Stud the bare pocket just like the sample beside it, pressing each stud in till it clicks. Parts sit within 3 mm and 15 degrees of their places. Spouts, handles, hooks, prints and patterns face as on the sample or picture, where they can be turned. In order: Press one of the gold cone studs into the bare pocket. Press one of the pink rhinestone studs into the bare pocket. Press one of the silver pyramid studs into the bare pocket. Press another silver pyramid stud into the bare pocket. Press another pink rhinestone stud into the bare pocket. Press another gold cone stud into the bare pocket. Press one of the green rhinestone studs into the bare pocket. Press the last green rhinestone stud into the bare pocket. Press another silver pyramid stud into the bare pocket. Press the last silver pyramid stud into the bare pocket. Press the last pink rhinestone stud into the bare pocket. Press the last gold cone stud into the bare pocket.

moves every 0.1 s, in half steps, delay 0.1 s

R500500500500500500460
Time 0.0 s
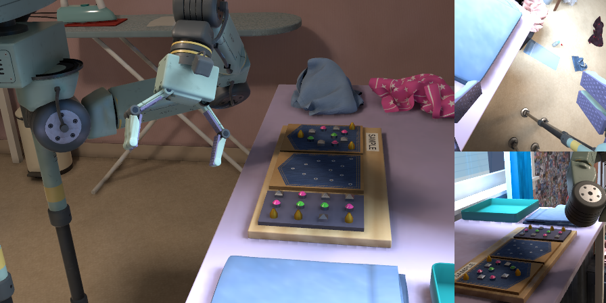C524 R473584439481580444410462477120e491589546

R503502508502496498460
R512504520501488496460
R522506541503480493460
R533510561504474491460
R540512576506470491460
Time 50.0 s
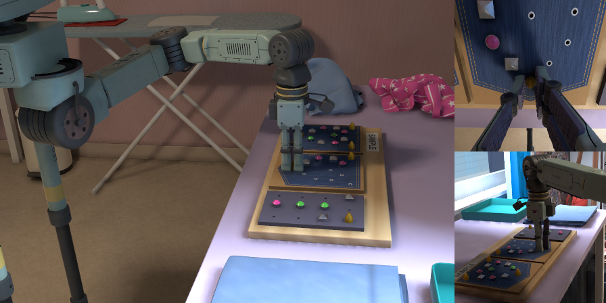C524 R526627522500600500479500402012e461578583

R500514500
R500506500
R500500500
R500496500
R500494500
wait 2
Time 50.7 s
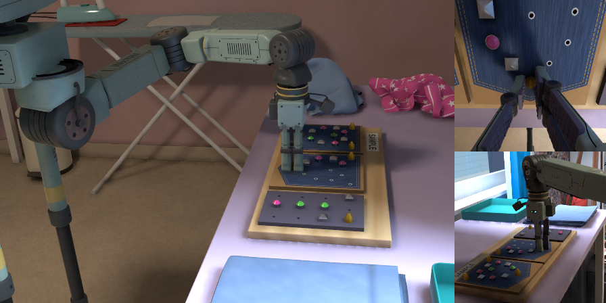C524 R526627522500600500479500402012e461578583

R500494500500500500510
R500494500500500500508
hold
hold
R500496500
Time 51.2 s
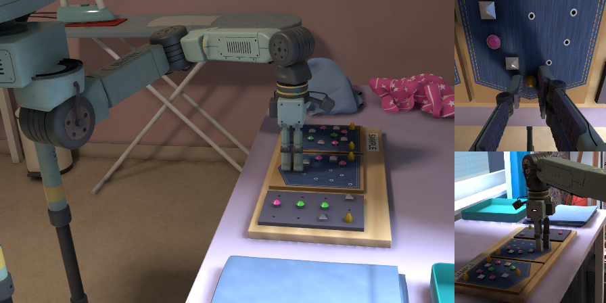C524 R526626522500600500479500402020e461577583

R500486500
R499476496
R499470492
R500472476500500500504
R499478451
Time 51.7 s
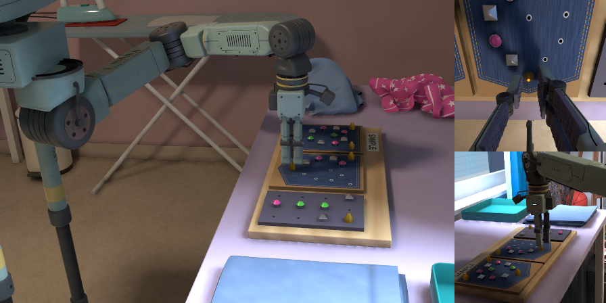C524 R526620520500600500479500402021e462574582

R499488425
R497494407
R497498397e555492443
R497500395e554494439
R495502397e552496438
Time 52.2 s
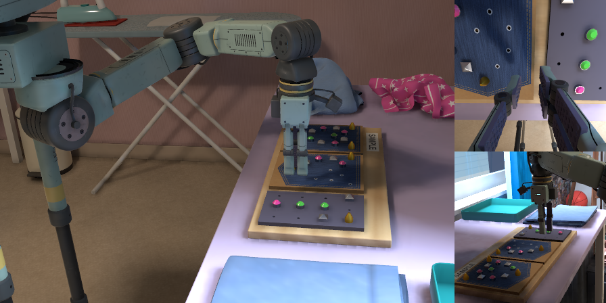C524 R526618496500600500479500402024e474571569

R496504411
R498504431
R498506458
R498506478
hold
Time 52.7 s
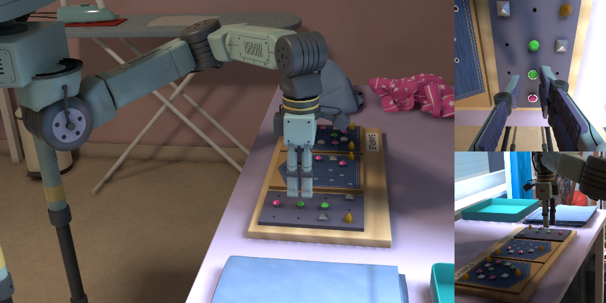C524 R525620480500600500479500402024e482570558

hold
hold
R500514500
R500528500
R500532500
R500524502
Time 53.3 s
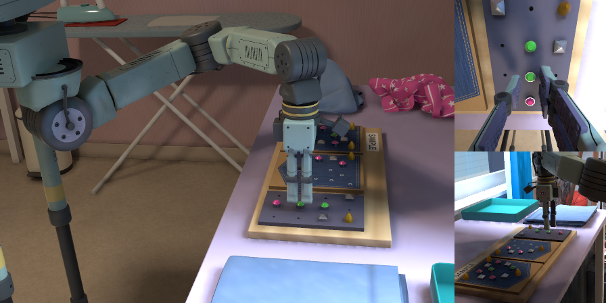C524 R525623480500600500479500402024e482572559

R500514500
R500508500500500500475
R500502500
hold
hold
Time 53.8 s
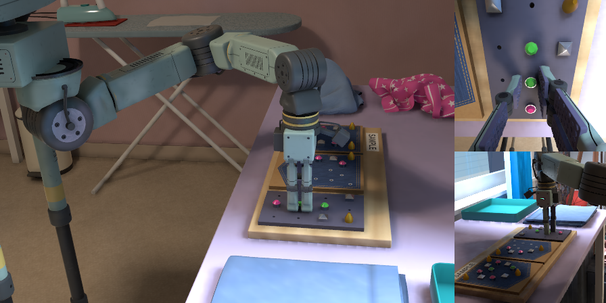C524 R525626480500600500479500402016e482573559

R500498500
hold
R500498500
R500490500
R500480500
